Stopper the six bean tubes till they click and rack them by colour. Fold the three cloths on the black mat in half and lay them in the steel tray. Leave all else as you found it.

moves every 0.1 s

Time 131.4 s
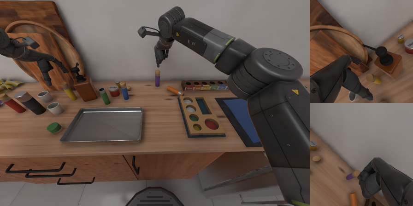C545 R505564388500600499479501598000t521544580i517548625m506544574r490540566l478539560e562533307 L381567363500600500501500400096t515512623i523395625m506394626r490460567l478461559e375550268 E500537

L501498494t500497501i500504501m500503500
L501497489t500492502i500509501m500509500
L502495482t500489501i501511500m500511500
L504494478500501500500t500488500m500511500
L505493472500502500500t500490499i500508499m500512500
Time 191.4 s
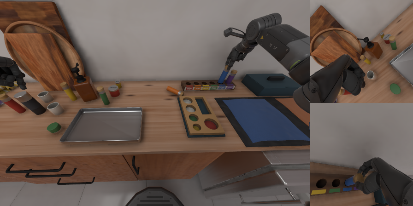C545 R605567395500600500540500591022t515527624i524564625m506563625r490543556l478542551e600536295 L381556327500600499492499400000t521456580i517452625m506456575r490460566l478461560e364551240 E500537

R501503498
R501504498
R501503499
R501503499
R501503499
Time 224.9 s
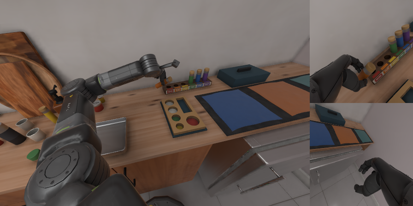C541 R631550251500600500574500568042t515518624i523575626m507575625r490540566l478539560e614535162 L506579390521595524495526403024t515474624i524434625m506434625r490457556l478459551e418556338 E543536

L507497504502492486500
L507497505502492486500
L507497505502491487500
L507497504502491487500
L507498504502492486500
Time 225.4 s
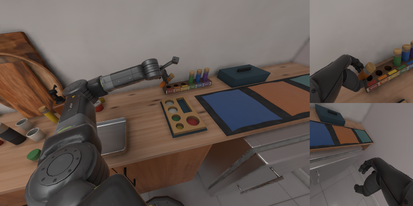C541 R631550251500600500574500568042t515518624i523575626m507575625r490540566l478539560e614535162 L510578393538587532515528405024t515474624i524434625m506434625r490457556l478459551e419557338 E543536

L508498504502492486500
L508498504501492486500
L508498504501492487500
L507498505502492487500
L507497505502491487500
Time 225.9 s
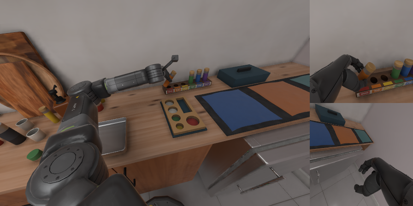C541 R631550251500600500574500568042t515518624i523575626m507575625r490540566l478539560e614535162 L515577396551576540534525409024t515474624i524434625m506434625r490457556l478459551e421559339 E543536

L507498504502491486500
L508497504502492486500
L508498504502492486500e509502504
L508498504502492486500
L508498504502492487500
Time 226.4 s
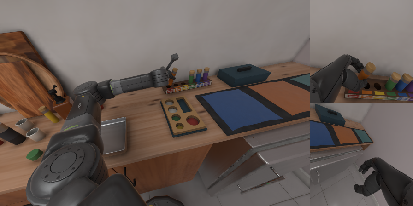C541 R631549250500600500574500568042t515518624i523575626m507575625r490540566l478539560e614535162 L519576399561561550551517416024t515474624i524434625m506434625r490457556l478459551e425561341 E543536

L507498504501492487500
L507498504501492487500
L507498503501492488500
L507499503502493490500
L505498503502494491500
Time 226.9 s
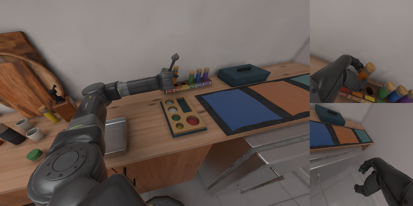C541 R631549250500600500574500568042t515518624i523575626m507575625r490540566l478539560e614535162 L523575401565547559564508424024t515474624i524434625m506434625r490457556l478459551e431564343 E543536

L505498502501495492500
L504498501501496492500
L504498501501497494500
L502498501501497495500
L502498501500497496500
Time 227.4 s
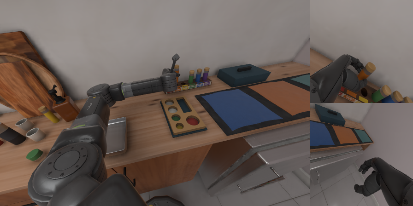C541 R631549250500600500574500568042t515518624i523575626m507575625r490540566l478539560e614535162 L525575403566539564569502428024t515474624i524434625m506434625r490457556l478459551e434566344 E543536

L501499500500498497500
hold
hold
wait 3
L500501500
L500503500
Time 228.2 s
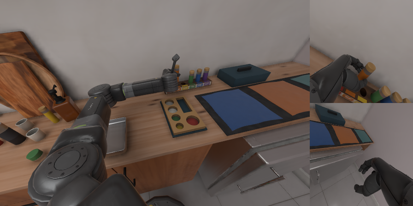C541 R631549250500600500574500568042t515518624i523575626m507575625r490540566l478539560e614535162 L525575403566538565570500429024t515474624i524434625m506434625r490457556l478459551e435567344 E543536

L500505500
L499505499
L499506499500500501500
L499506500
L499506500
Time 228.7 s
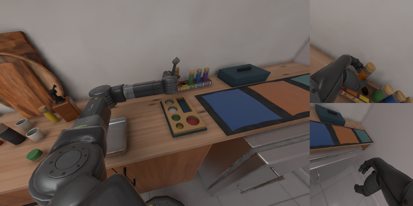C541 R631549250500600500574500568042t515518624i523575626m507575625r490540566l478539560e614535162 L525578403565539565570501429024t515474624i524434625m506434625r490457556l478459551e435568344 E543536

L499506500
L500505499
L500503499500500501500
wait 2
L499498500
hold
